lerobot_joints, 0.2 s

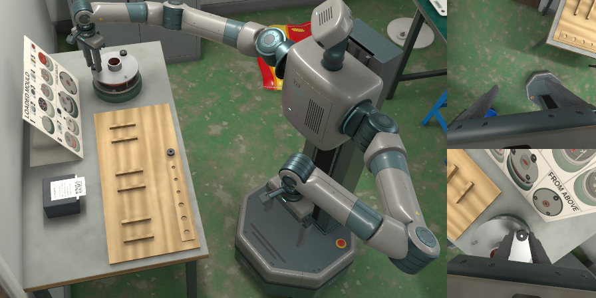R joints 61 71 -41 61 -109 104 148, 528 -765 126, 0 0 -100, 25 -97 0, 39. L joints 105 55 -78 122 -69 106 -110, 470 282 294, 0 0 -100, 0 -100 0, 128. Torso joints 677. Base. Camera 1098 757 1608, -39 -47 -79, -80 60 3
{"right_j1.pos": 60.8, "right_j2.pos": 71.3, "right_j3.pos": -40.5, "right_j4.pos": 60.6, "right_j5.pos": -108.8, "right_j6.pos": 103.9, "right_j7.pos": 148.5, "right_grip.pos": 31, "left_j1.pos": 105.1, "left_j2.pos": 55.3, "left_j3.pos": -77.6, "left_j4.pos": 121.7, "left_j5.pos": -69.1, "left_j6.pos": 106.1, "left_j7.pos": -109.8, "left_grip.pos": 100, "t1.pos": 677.0, "forward.pos": 0.0, "left.pos": 0.0, "turn_left.pos": 0.0}

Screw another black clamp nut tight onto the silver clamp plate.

{"right_j1.pos": 61.6, "right_j2.pos": 72.1, "right_j3.pos": -42.7, "right_j4.pos": 61.1, "right_j5.pos": -107.3, "right_j6.pos": 102.8, "right_j7.pos": 112.4, "right_grip.pos": 31, "left_j1.pos": 105.1, "left_j2.pos": 55.3, "left_j3.pos": -77.6, "left_j4.pos": 121.7, "left_j5.pos": -69.1, "left_j6.pos": 106.1, "left_j7.pos": -109.8, "left_grip.pos": 100, "t1.pos": 677.0, "forward.pos": 0.0, "left.pos": 0.0, "turn_left.pos": 0.0}
